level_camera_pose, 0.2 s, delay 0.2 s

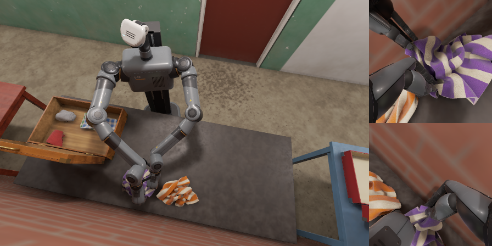R -210 1114 0, 1 100 0, 0 0 -100, 0, tips 16 36 124, 24 51 125, 6 54 125, -13 48 121. L -175 1203 86, 0 100 0, 24 0 97, 0, tips 16 -38 124, 24 -51 125, 6 -53 125, -13 -47 121. Base. Camera 1999, 2 92 39, 100 -3 0
R447779250501600500500500400000t500500500i500500500m500500500r500500500 L456801271500600500524500597000t500500500i500500500m500500500r500500500 B500500500

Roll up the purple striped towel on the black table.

R444771252501600501502501400000t507541478i498474486m500488493 L460793276500600500529500596000t507457475i498527486m500513493
